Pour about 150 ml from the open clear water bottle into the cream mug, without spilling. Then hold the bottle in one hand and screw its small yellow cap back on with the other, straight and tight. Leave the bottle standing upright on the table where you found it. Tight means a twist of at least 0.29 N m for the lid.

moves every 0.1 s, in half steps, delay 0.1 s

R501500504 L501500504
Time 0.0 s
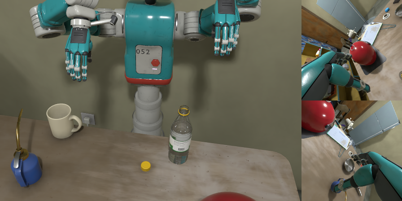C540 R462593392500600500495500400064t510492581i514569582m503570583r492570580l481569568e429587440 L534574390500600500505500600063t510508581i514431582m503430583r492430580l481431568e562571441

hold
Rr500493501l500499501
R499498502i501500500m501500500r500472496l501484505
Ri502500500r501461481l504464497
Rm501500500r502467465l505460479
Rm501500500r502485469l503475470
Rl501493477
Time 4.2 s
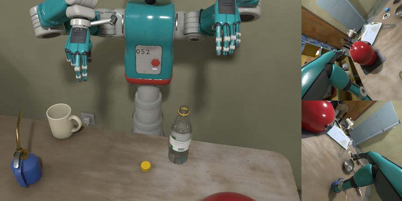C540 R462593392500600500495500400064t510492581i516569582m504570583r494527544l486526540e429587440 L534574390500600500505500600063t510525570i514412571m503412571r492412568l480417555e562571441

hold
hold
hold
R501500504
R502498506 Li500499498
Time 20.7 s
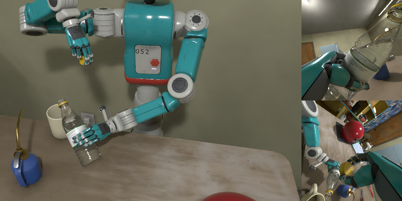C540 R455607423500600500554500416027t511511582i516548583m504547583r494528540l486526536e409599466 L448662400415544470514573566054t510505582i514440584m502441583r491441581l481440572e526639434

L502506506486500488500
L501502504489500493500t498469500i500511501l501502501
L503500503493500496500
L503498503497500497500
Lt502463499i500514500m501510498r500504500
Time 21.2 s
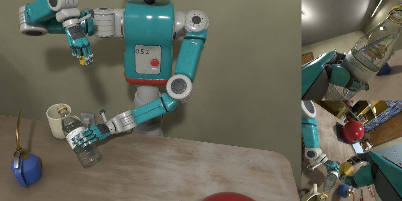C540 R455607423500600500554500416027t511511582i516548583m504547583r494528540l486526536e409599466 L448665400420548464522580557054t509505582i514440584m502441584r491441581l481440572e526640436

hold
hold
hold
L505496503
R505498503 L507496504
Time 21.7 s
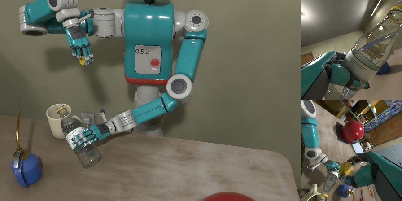C540 R455607423500600500554500416027t511511582i516548583m504547583r494528540l486526536e409599466 L448665400420548464523579556054t511504582i514439584m502440583r491440581l481440572e526640436

R507498502 L507496504
hold
hold
hold
hold
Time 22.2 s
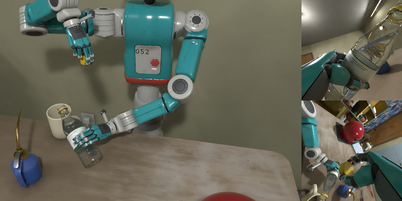C540 R455607423500600500554500416027t511511582i516548583m504547583r494528540l486526536e409598466 L449665401420548464523579556054t511504582i514439584m502440583r491440581l481440572e526640435

hold
hold
hold
hold
hold
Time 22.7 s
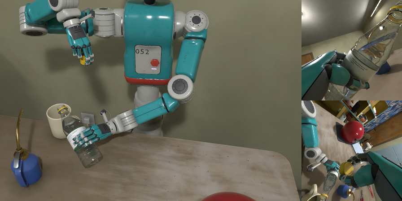C540 R455607423500600500554500416027t511511582i516548583m504547583r494528540l486526536e409598466 L448665401420548464523579557054t511504582i514439584m502440583r491440581l481440572e526640436

hold
hold
hold
hold
hold
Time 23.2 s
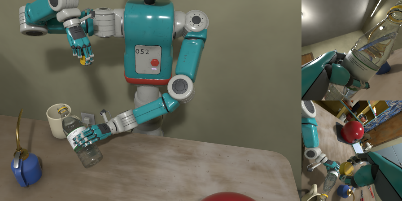C540 R455607423500600500554500416027t511511582i516548583m504547583r494528540l486526536e409598466 L448665401420548464523579556054t511504582i514439584m502440583r491440581l481440572e526640436

hold
hold
hold
hold
hold
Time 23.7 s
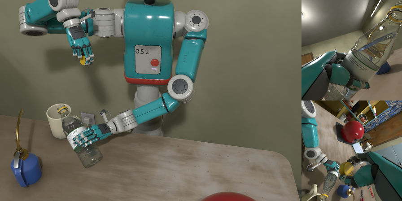C540 R455607423500600500554500416027t511511582i516548583m504547583r494528540l486526536e409598466 L448665401420548464523579556054t511504582i514439584m502440583r491440581l481440572e526640436

hold
hold
hold
hold
hold
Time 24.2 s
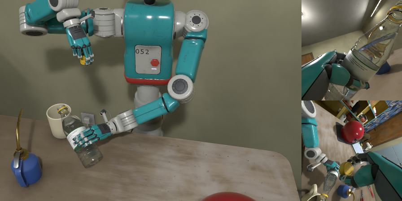C540 R455607423500600500554500416027t511511582i516548583m504547583r494528540l486526536e409598466 L448665401420548464523579556054t511504582i514439584m502440583r491440581l481440572e526640436

hold
hold
hold
Rt499507499i499497500
hold
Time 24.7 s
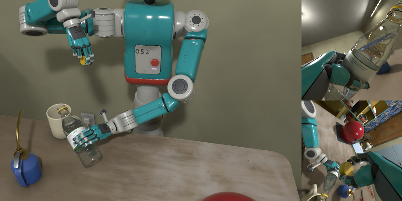C540 R455607423500600500554500416027t511511582i516548583m504547583r494528540l486526536e409598466 L448665401420548464523579557054t511504582i514439584m502440583r491440581l481440572e526640436

hold
hold
hold
hold
hold
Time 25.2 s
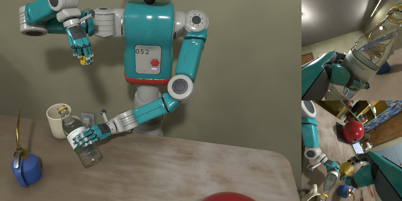C540 R455607423500600500554500416027t510511582i516548583m504547583r494528540l486526536e409598466 L448665401420548464523579556054t511504582i514439584m502440583r491440581l481440572e526640436

hold
hold
hold
hold
hold
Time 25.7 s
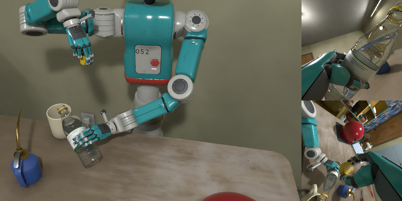C540 R455607423500600500554500416027t510511582i516548583m504547583r494528540l486526536e409598466 L448665401420548464523579557054t511504582i514439584m502440583r491440581l481440572e526640436

hold
hold
hold
hold
Rt501507499m500496498
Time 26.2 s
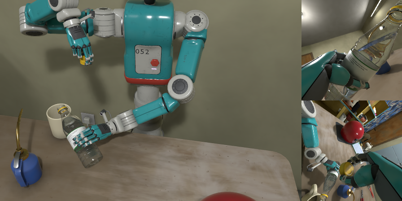C540 R455607423500600500554500416027t510511582i516548583m504547583r494528540l486526536e409598466 L448665401420548464523579557054t511504582i514439584m502440583r491440581l481440572e526640436

hold
hold
L502494501498502499500e499506504
L502490501493504496500
L501486504489502493500
